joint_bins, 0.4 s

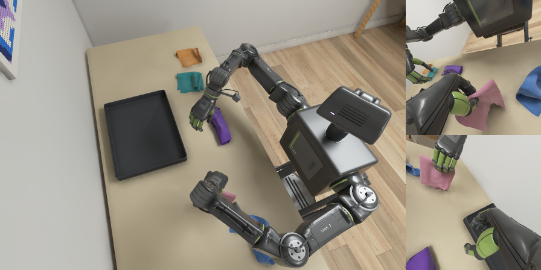R joints 114 78 -90 120 98 -72 15, 410 -283 950, -1 0 -100, 87 49 0, 40, tips 15 19 124, 21 74 125, 4 74 125, -12 75 122, -27 77 110. L joints 96 14 -79 67 125 -98 -78, 458 8 924, 4 4 -100, 74 67 5, 0, tips 17 -44 122, 21 -60 125, 4 -59 125, -13 -56 122, -27 -57 110. Torso joints 257. Base. Camera 618 275 1835, -18 -49 -85, -94 33 0

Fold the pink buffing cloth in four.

128 128 128 128 128 128 128 105 128 128 128 128 128 128 128 128 128 128 128 128 128 128 128 126 127 124 160 115 148 150 0 128 127 128 128 128 128 128 128 128 128 128 128 128 128 128 128 128 128 128
